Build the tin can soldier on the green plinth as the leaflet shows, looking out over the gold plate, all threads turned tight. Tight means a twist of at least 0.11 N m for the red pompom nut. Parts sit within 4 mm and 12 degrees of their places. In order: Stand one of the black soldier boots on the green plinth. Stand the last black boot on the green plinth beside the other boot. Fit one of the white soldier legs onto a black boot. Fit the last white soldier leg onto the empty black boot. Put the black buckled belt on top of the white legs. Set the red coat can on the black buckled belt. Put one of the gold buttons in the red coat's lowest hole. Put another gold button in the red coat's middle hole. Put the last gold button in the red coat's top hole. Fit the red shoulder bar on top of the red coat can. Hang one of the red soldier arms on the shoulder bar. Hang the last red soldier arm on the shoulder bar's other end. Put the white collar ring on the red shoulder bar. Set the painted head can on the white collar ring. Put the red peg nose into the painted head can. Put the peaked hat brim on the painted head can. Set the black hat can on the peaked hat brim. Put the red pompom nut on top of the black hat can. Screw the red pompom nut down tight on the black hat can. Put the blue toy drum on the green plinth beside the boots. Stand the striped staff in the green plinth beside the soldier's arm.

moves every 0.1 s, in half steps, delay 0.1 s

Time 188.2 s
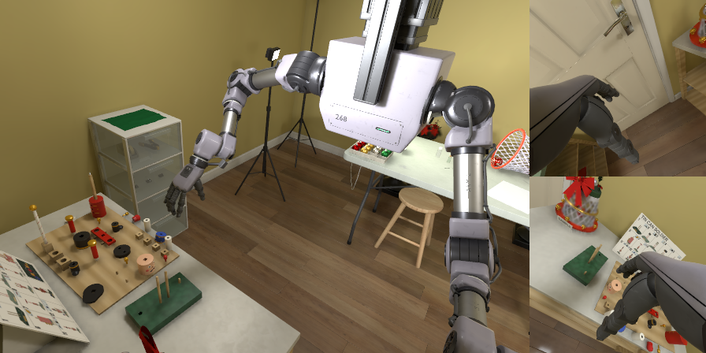C531 R447662469500600500440500420096t515488623i526605624m505606625r484606622l460602603e482582561 L581663291500600500560500580096t515512623i526395624m505394625r484394622l460398603e627625384

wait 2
Rr501490501l500498501
Rr504458494l505476507
Rr505437467l511447495
Rr503451447l512441467
Rr501480455l507464454
Rl501491467
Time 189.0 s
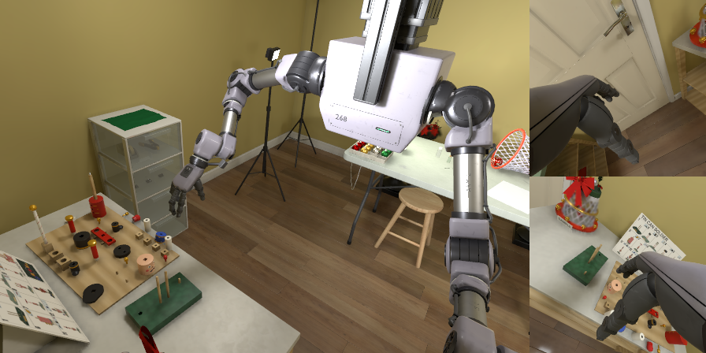C531 R447662469500600500440500420096t515488623i526605624m505606625r489540579l473539585e482582561 L581662291500600500560500580096t515512623i526395624m505394625r484394622l460398603e627625384

Rr500500493l499502486
Rl500501494
Rr500500499 L504500512
L511500528498500500500
L522504557496502498500
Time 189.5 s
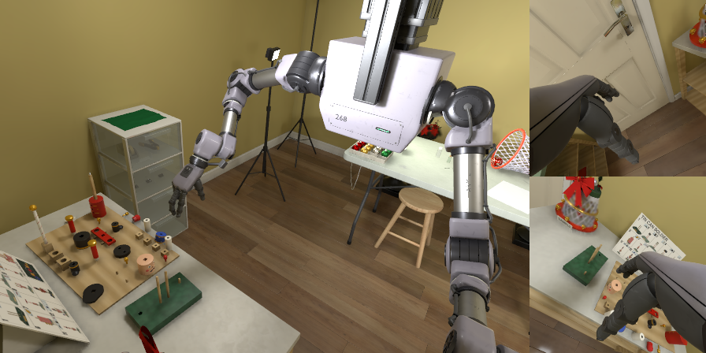C531 R447662469500600500440500420096t515488623i526605624m505606625r489540566l473538560e482582561 L581662292500600500560500580096t515512623i526395624m505394625r484394622l460398603e629626386

L533506585494502498500
L540508605494502498500
L544510614494502498500
L542510616494502500500
L544510618494502500500
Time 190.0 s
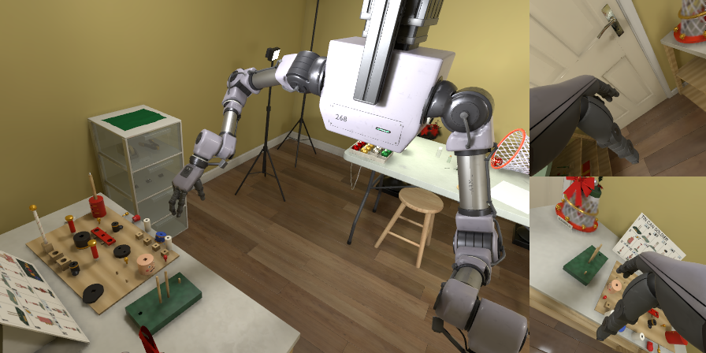C531 R447663469500600500440500420096t515488623i526605624m505606625r489540566l473537560e482582561 L590664314502600494561504579096t515512623i526395624m505394625r484394622l460398603e647631404

L546510618496502498500
L544510614496504498500
L542508610494504498500
L540508605494502498500
L531506583
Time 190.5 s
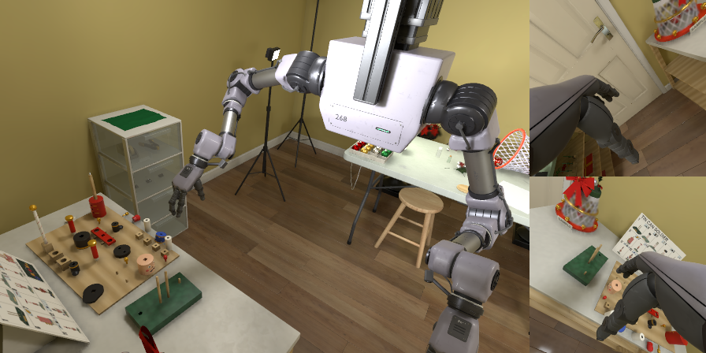C531 R447663469500600500440500420096t515488623i526605624m505606625r489540566l473537560e482582561 L602666346503599487563508577096t515512623i526395624m505394625r484394622l460398603e669626432

L522504561498502500500
L515502537
hold
hold
hold
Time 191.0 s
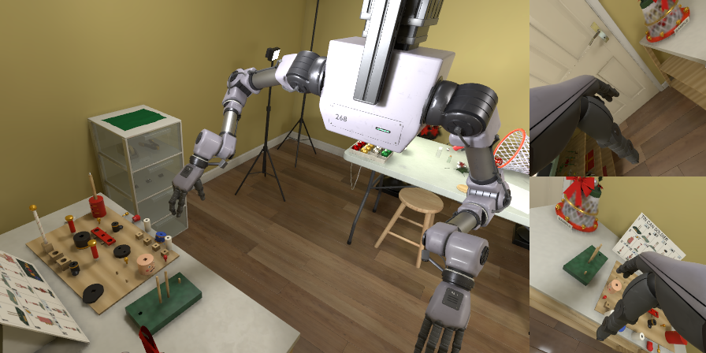C531 R447663469500600500440500420096t515488623i526605624m505606625r489540566l473537560e482582561 L608667360503599485564509576096t515512623i526395624m505394625r484394622l460398603e676620446

L500500500
B500497502
B499490505
B498480510
B497469516
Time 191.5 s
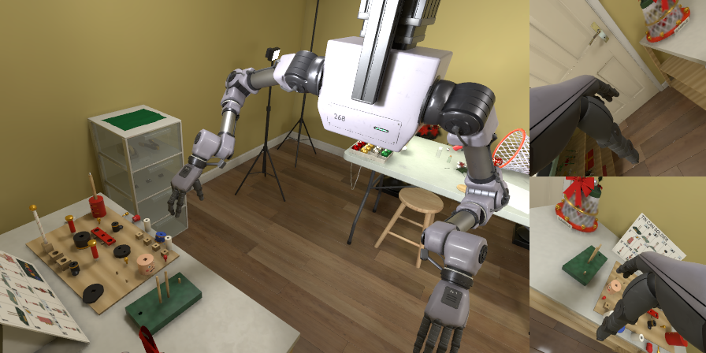C531 R445663469500600500441500419096t515488623i526605624m505606625r489540566l473537560e480582561 L607667362504599485563509577096t515512623i526395624m505394625r484394622l460398603e675620448

B496459522
B495452526
B495445529
B495440532
B495436534
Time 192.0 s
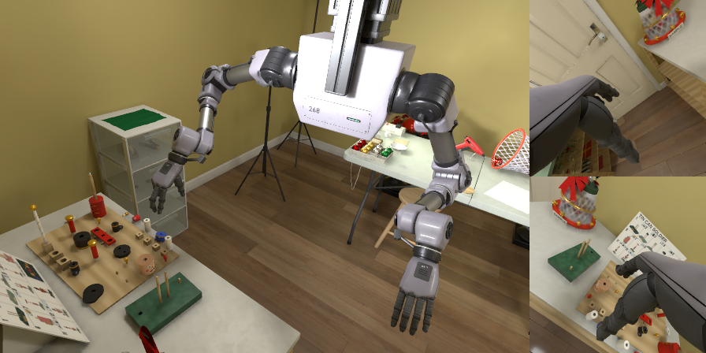C531 R427663473500600500448500414096t515488623i526605624m505606625r489540566l473537560e456582567 L598667381505599486556509582096t515512623i526395624m505394625r484394622l460398603e659620471

B495434535
B495434535
B495434536
B495436534
B495441531
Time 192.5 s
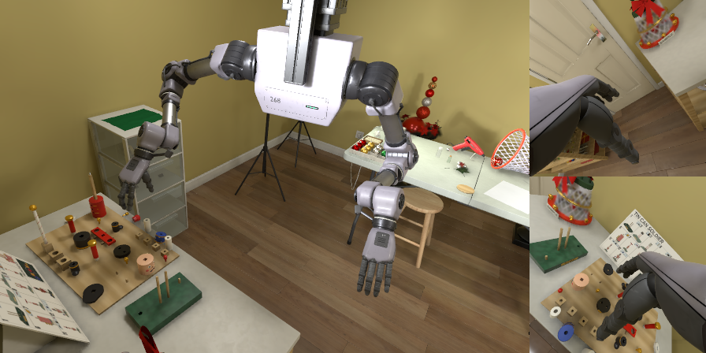C531 R398662475500600500462500408096t515488623i526605624m505606625r489540566l473537560e409582573 L580667409507599486543509590096t515512623i526395624m505394625r484394622l460398603e625620509

B495446529
B496453525
B497461521
B497471516
B498480511
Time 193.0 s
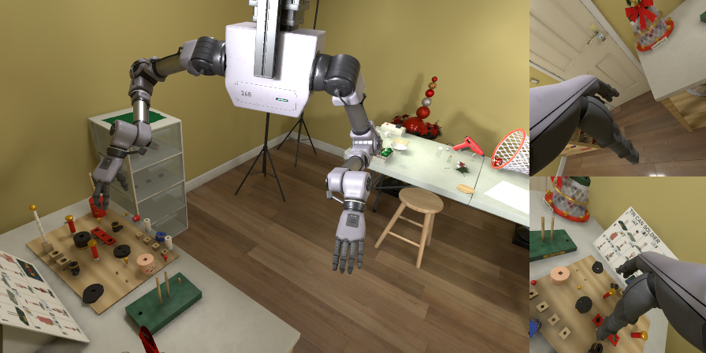C531 R381662474500600500470500405096t515488623i526605624m505606625r489540566l473537560e386582573 L568667424508599487535509593096t515512623i526395624m505394625r484394622l460398603e606620527

B499490505
hold
hold
hold
hold
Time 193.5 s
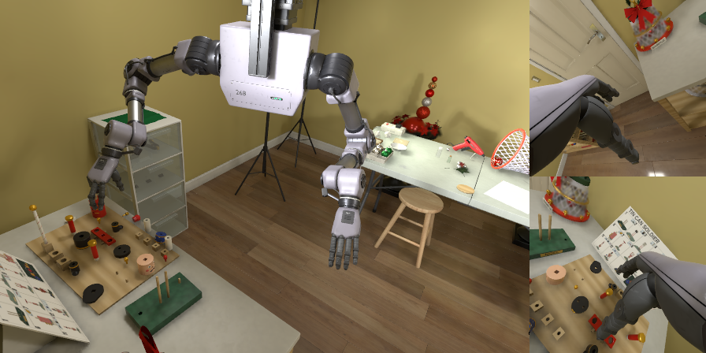C531 R378663473500600500471500404096t515488623i526605624m505606625r489540566l473537560e380582572 L567667426508599487534509594096t515512623i526395624m505394625r484394622l460398603e601620531

hold
hold
R498496496500496506500t500503501i500497501m500496500
R496492490502490514500t500507501i499493501m500493500
R497490484503482524500t500510501i499490501m500490500
R495490482505474534500t500511500i499490500m500490500
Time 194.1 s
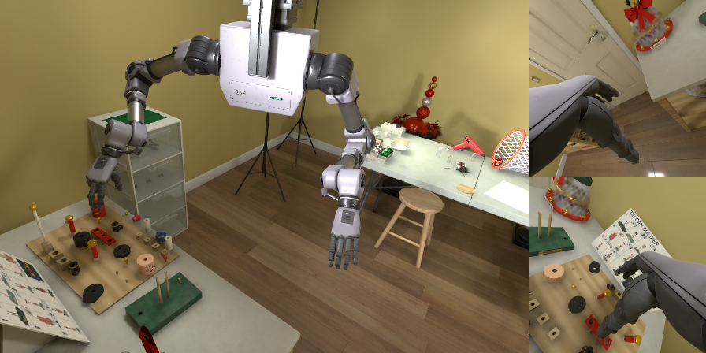C531 R377661472493600501476499403092t515493624i525599626m505601625r489540566l473537560e384590574 L566667426508599487534509594096t515512623i526395624m505394625r484394622l460398603e601620531

R492494486508468544500t500510500i499491500m500489500
R492498488510464548500t500510500i499491500m500489500
R496504492512464550500t500510500i499490500m500489500
R494506498516462555500t500511500i499490500m500490500
R496512502520462555500t500511500i499490500m500490500
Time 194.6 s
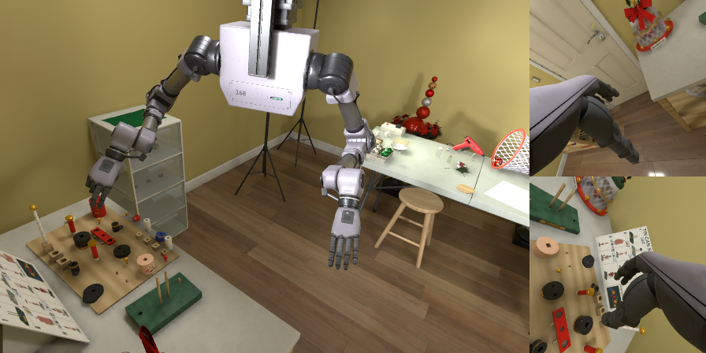C531 R374660469456590501504503400062t515508624i524585626m505585625r489540566l473537560e401611573 L566667426508599487534509594096t515512623i526395624m505394625r484394622l460398603e601620531

R494514504522462555500t500508500i500496500m500495500
R496518506524462553500t500503500i500495500m500495500
R494518508526462553500t500498500i500498500m500499500
R494520512528462553500t500507499i499494499m500495499r500500499l500500499
R494522514528462553500t500501500i500499500m500499500r500501500l500500499
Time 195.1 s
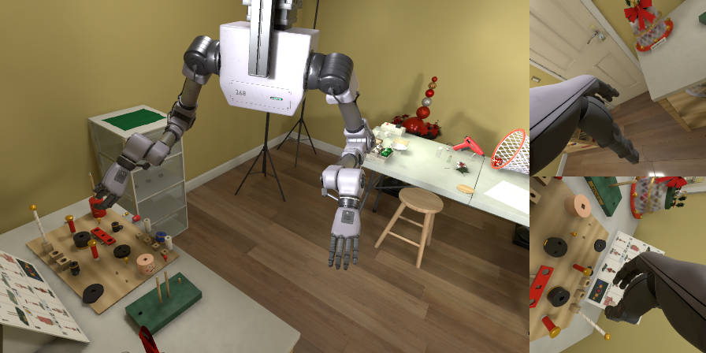C531 R371663470419558494530532410042t515518624i523575626m505575625r489540566l473537560e423625570 L566667426508599487534509594096t515512623i526395624m505394625r484394622l460398603e601620531

R493524516530464551500t500503500i500498500m500498500r500501500
R493526516534464551500t500499500i500502500m500501500r500500501l500500501
R493526518534464551500i500501500m500501500r500499500
R491526520534466549500t500499500
R491526522536466547500
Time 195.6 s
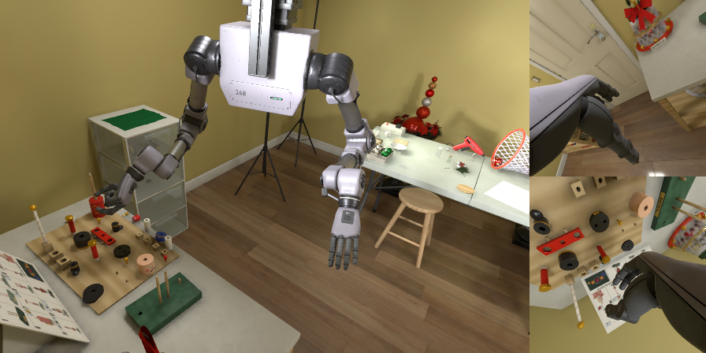C531 R369668473405519474531572438038t515520624i523574625m505573625r489540566l473537560e434627572 L566667426508599487534509594096t515512623i526395624m505394625r484394622l460398603e601620531

R491526522538466545500
R491524522538468545500
R491524522539468543500
R491526524541468543500
R489526526543468543500
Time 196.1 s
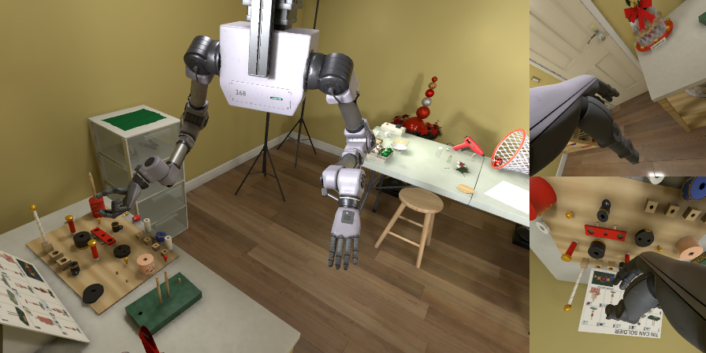C531 R367674478415493447507597476039t515520624i523574626m505574625r489540566l473538560e433625576 L566667426508599487534509594096t515512623i526395624m505394625r484394622l460398603e601620531

R489526528543468541500
R491526528545466542500
R491524528545466542500
R491524528545468540500
R491524528545468540500
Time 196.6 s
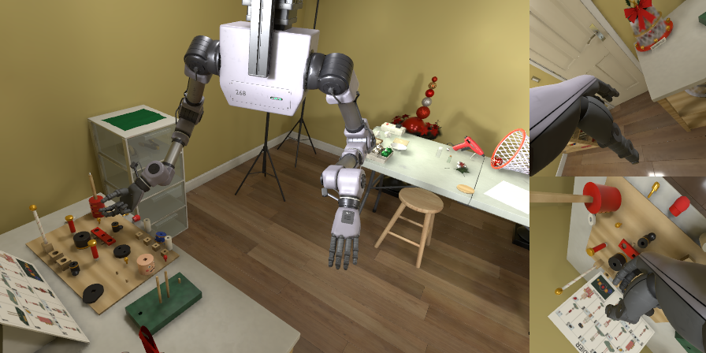C531 R365682485443493418465592516039t515520624i523574626m505574625r489540566l473538560e426620580 L566667426508599487534509594096t515512623i526395624m505394625r484394622l460398603e601620531

R491526528547466540500
R491524528547468538500
R493526530547468536500
R495526532547466536500
R493526532547466536500
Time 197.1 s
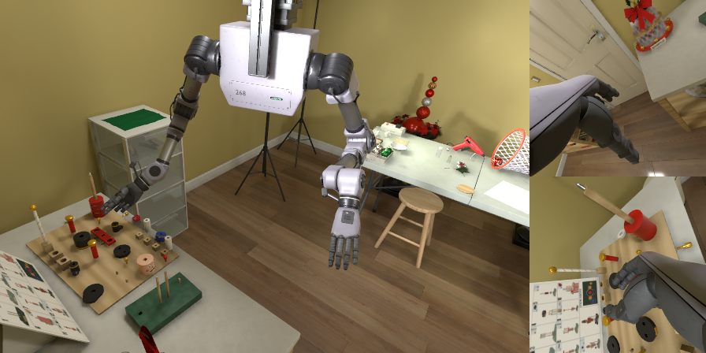C531 R365690492470517406428561534039t515520624i523574626m505574625r489540566l473538560e420616583 L566667426508599487534509594096t515512623i526395624m505394625r484394622l460398603e601620531

R495528532549466536500
R497530532549464534500
R499532536549464532500
R499532536547466532500
R503534536543466529500
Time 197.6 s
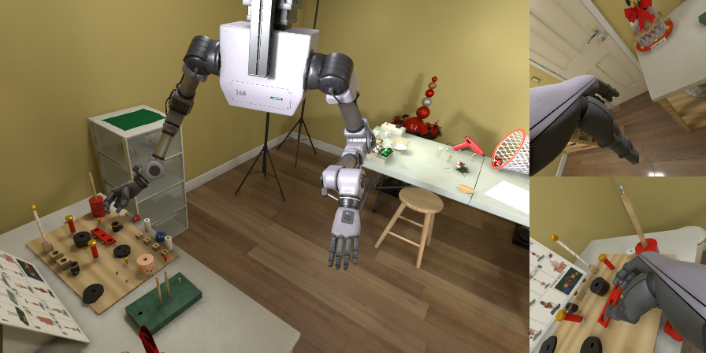C531 R364699502490553416405519523039t515520624i523574626m505574625r489540566l473538560e416612584 L566667426508599487534509594096t515512623i526395624m505394625r484394622l460398603e601620531

R503532532535472523500
R501530518524482513500
R502528502512492506500
R500516494504498502500
hold
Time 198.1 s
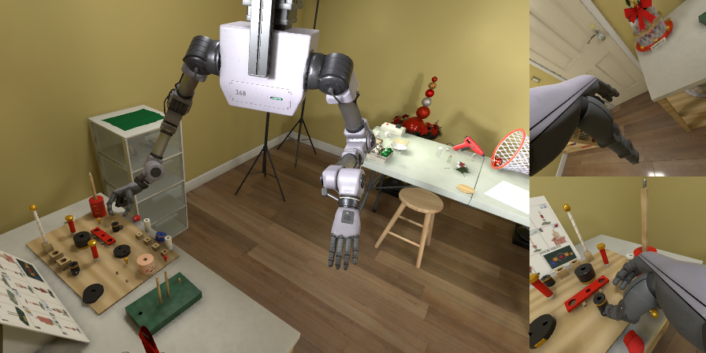C531 R365708507494570429400500507039t515520624i523574626m505574625r489540566l473538560e416614582 L566667426508599487534509594096t515512623i526395624m505394625r484394622l460398603e601620531

hold
R500500500
hold
hold
R500506488500498500500
R501514476500494500500
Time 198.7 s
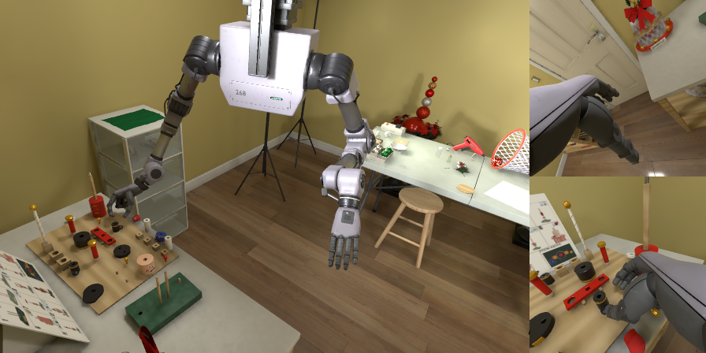C531 R365708507495571429400500507039t515520624i523574626m505574625r489540566l473538560e416614581 L566667426508599487534509594096t515512623i526395624m505394625r484394622l460398603e601620531

R499518466
R497520464
R499516468
R499512476
R498506490
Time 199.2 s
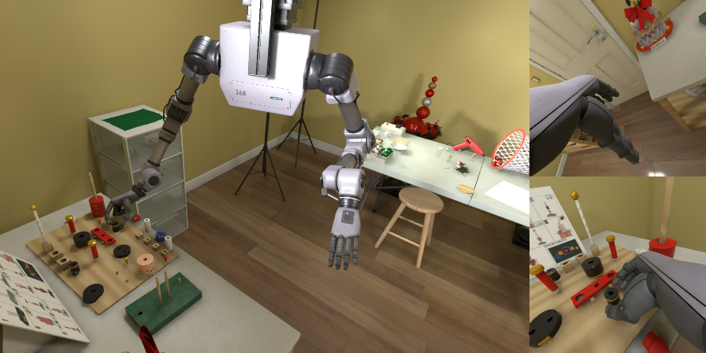C531 R365713499496570429400500505039t515520624i523574626m505574625r489540566l473538560e416619575 L566667426508599487534509594096t515512623i526395624m505394625r484394622l460398603e601620531

hold
hold
Rt500501500i500498500m500499500
Rt500504500i499494500m500495500
hold
Rt500504500i499494500m500495500
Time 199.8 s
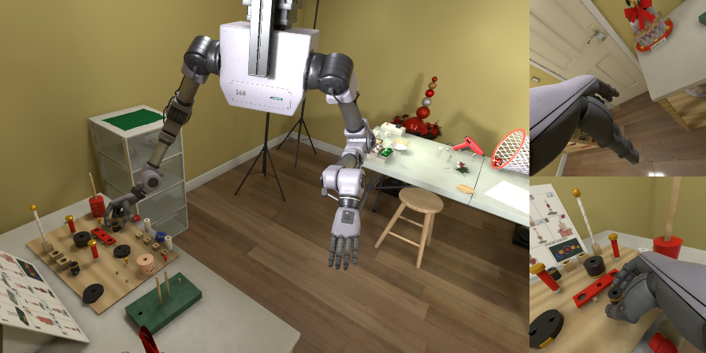C531 R365713497496570429400500505033t515522624i523570626m505571625r489540566l473538560e417620574 L566667426508599487534509594096t515512623i526395624m505394625r484394622l460398603e601620531

Rt500503500i499494500m500495500
Rt500503500i499494499m500495500
Rt500504500i499494499m500495500
Rt500499500i500499500m500495500
Rt500503500i500499500m500499500
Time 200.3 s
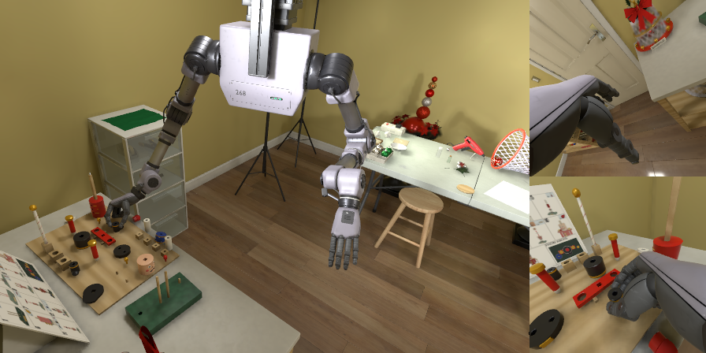C531 R365713497496570429400500505023t515525624i522563625m505564625r489540566l473538560e416620574 L566667426508599487534509594096t515512623i526395624m505394625r484394622l460398603e601620531

Rt501512497i500495498m500497498r500501498l500500498
Rt501520494i499491497m500494496r500500497
Rt501520494i499491497m500492496r500500497l500500497
Ri499490497m500490497r500500497
Rt502518495r500500497l500500498
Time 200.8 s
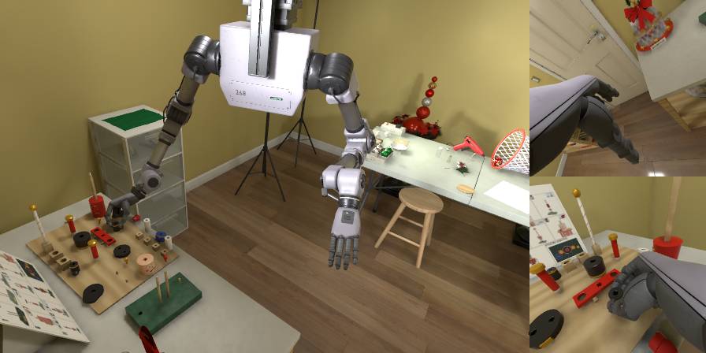C531 R365713497496571429400500505020t515528624i522562625m505564625r489540563l473538557e416620574 L566667426508599487534509594096t515512623i526395624m505394625r484394622l460398603e601620531

Rr500500497l500500498
Rr500500497l500500498
hold
Rm500491496r500501498l500501498
R500486500
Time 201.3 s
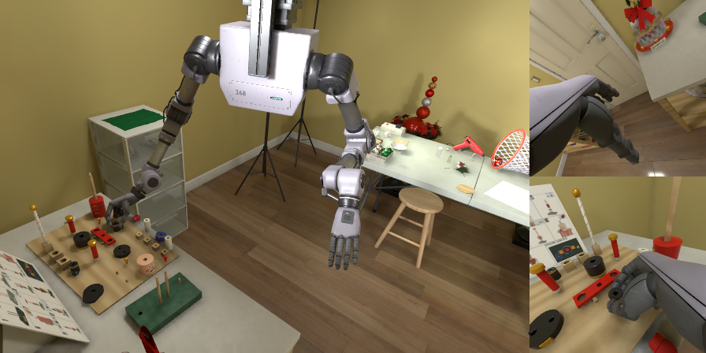C531 R365713497496571429400500505020t515528624i522562625m505563625r488540558l473538554e416620574 L566667426508599487534509594096t515512623i526395624m505394625r484394622l460398603e601620531

R500472498498502498500
R500464488490510492500r500501499l500501498
R501462474478518485500
R503464466471526479500
R503470464467532473500r500501499l500501499
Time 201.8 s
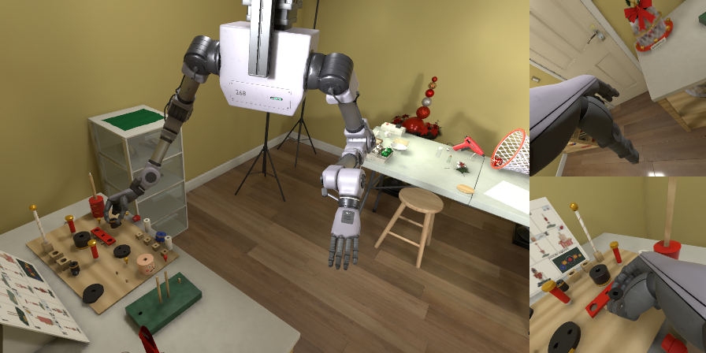C531 R365704492494561421402512516020t515528624i522562625m505563625r488542557l472539551e418618577 L566667426508599487534509594096t515512623i526395624m505394625r484394622l460398603e601620531

R507472464461534469500
R507474462459536469500
R509474464457538467500
R513478466457538465500
R513480466457540465500
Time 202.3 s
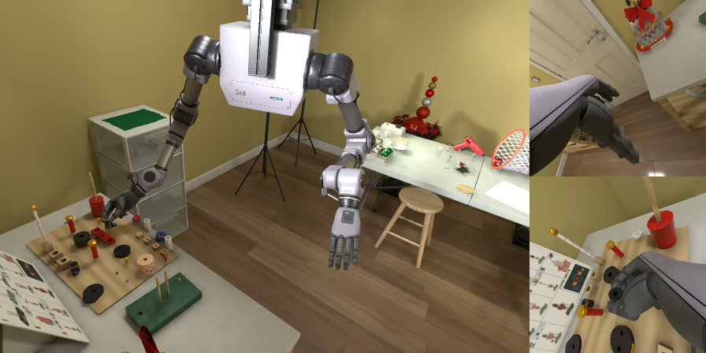C531 R366696482479531407421551535020t515528624i522562625m505563625r488543556l472540551e425623575 L566667426508599487534509594096t515512623i526395624m505394625r484394622l460398603e601620531

R513480466457538465500
R513480468457538465500
R515482470459538463500
R517482469459538463500
R515482470459536465500
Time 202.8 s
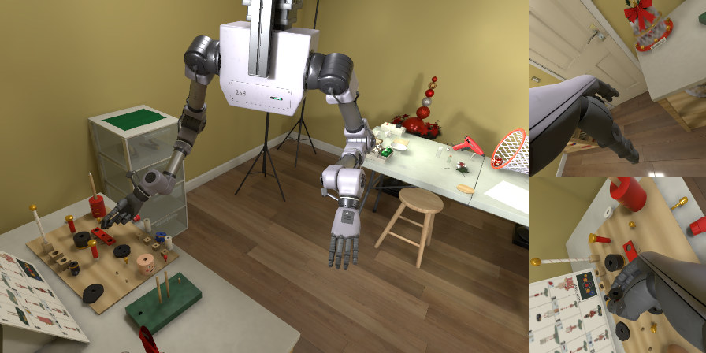C531 R369690474452507413458586530020t515528624i522562625m505563625r488543556l472540551e434629570 L566667426508599487534509594096t515512623i526395624m505394625r484394622l460398603e601620531

R515484472457538463500
R515484472459538463500
R517482471459538461500
R517482473461536461500
R517484473461536461500
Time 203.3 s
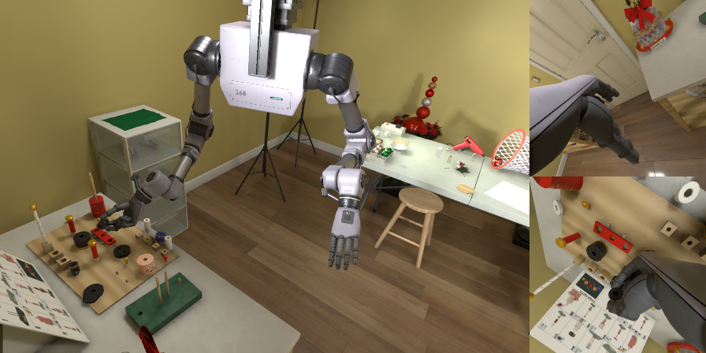C531 R372685467424499435499600501020t515528624i522562625m505563625r488543556l472540551e442633563 L566667426508599487534509594096t515512623i526395624m505394625r484394622l460398603e601620531

R517484473461536461500
R515482474461538459500
R515482476461538459500
R515482474461536459500
R515484476463534459500
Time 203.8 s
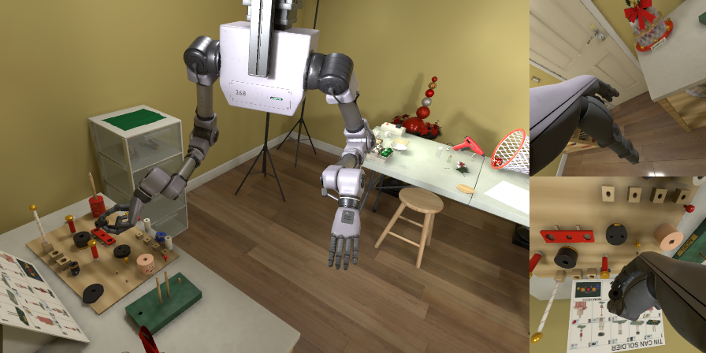C531 R376681462409511460527589464020t515528624i522562625m505563625r488543556l472540551e447635558 L566667426508599487534509594096t515512623i526395624m505394625r484394622l460398603e601620531

R513484478463536457500
R513484478465536457500
R513482480466536455500
R513482480466536455500
R511484482468536455500
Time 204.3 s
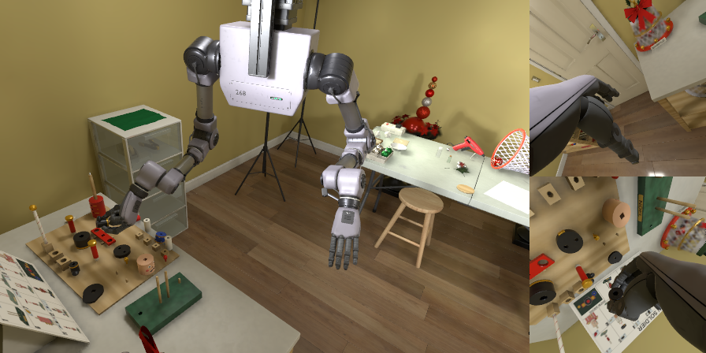C531 R380677457411543485538552424020t515528624i522562625m505563625r488543556l472540551e447637552 L566667426508599487534509594096t515512623i526395624m505394625r484394622l460398603e601620531

R513486484468536453500
R510486486470536453500
R510486486470536451500
R510488486470536451500
R510488490472534451500
